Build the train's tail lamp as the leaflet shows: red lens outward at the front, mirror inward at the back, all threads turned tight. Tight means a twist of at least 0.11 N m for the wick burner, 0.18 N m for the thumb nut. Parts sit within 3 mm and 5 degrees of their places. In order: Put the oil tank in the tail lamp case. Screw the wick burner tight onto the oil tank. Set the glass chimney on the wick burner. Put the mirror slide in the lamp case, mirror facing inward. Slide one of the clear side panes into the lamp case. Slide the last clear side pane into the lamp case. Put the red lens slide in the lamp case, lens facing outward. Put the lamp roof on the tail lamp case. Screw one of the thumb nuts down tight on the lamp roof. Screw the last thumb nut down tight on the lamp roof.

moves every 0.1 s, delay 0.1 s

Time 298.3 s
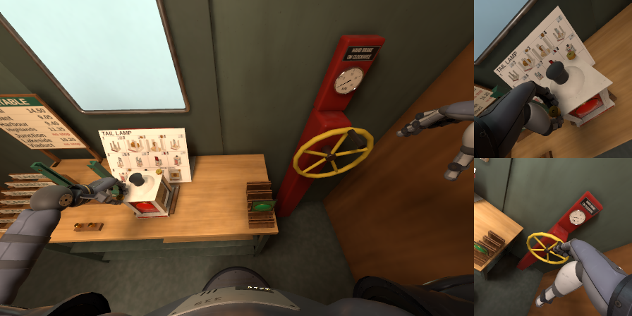C550 R596561307500600500495500600096t515488623i521606624m504606625r487607622l472604602e636568240 L384645323500600500510499401024t518473624i523434625m506434624r491460558l478460553e380606220

L499501501500461501500t497495500i500504500m500504501
L499501501500503501500t500496499i500502499m500501499r500500502
L499502500499539501500t501490497i500504498m500503498r500500497l501499498
L498502499500553500500t502484495i499505498m500504497e462459489
L498501499500554499500t500486496l501499497
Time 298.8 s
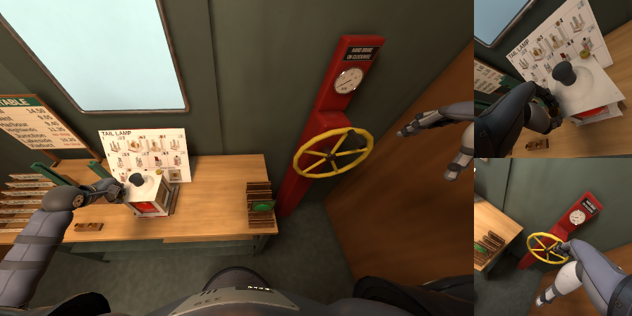C550 R596561307500600500495500600096t515488623i521606624m504606625r487607622l472604602e636568240 L383645323499600499516499401019t517471624i524437625m506436625r490460565l479461558e384611221

L499501500500553499500t498486496i499507498m500506498r500500497l501499498e473466512
L500501501500553500500t495488497i499508498l501500498
L500501501500554500500t493489496r500500497l500500498e488487534
L499501501500556500500t494491498i500505499m500504499
L497501502501558500500t498497499i500499500m500501499r500500501l500499500
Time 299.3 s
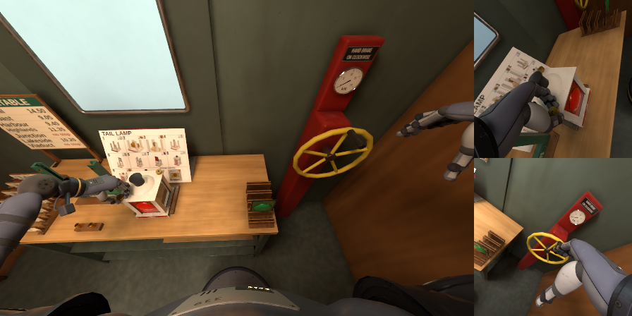C550 R596561307500600500495500600096t515488623i521606624m504606625r487607622l472604602e636568240 L384646323500600499427499431014t523468624i523440624m506437624r490460561l479460555e371595229

L497500502501550499500t499502501i500496501m500499500l500500501
L497500503500511499500t498504501i500495501m500498500
L499501502500470500500t497505500i500496500m500497500
L499501500500449500500m500498500e498499455
L500501499501444500500i500498500e504504455
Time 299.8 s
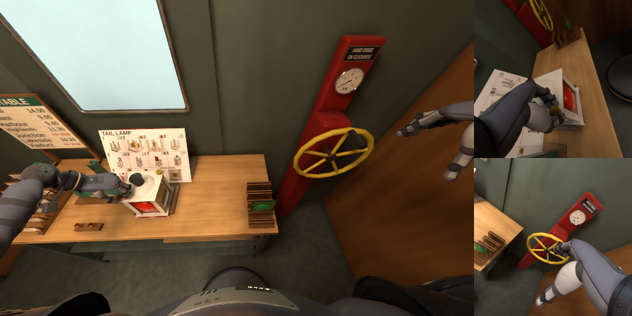C550 R596561307500600500495500600096t515488623i521606624m504606625r487607622l472604602e636568240 L383645323500600499415499447020t524470624i523436625m506434625r490460562l478460556e370594238

L500501501501445500500i500498500e519525461
L500501502501446500500e531540472
L500501501500446500500m500501500e534540482
L500500500500446501500i500498501
L499500500500445501500
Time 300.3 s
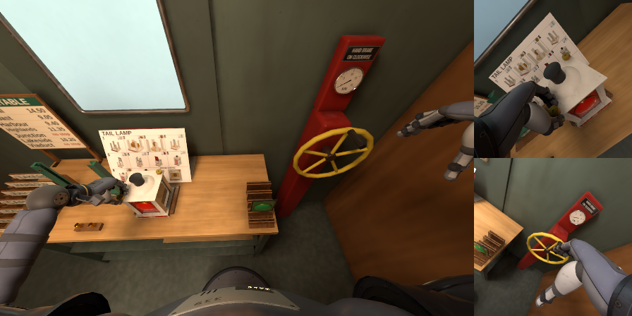C550 R596561307500600500495500600096t515488623i521606624m504606625r487607622l472604602e636568240 L383646323501600500500500400023t522472624i523434624m506434624r490460562l478460556e381607221

L499500501500446501500
L500500501500462500500
L501500501500484500500
Li500501500
hold
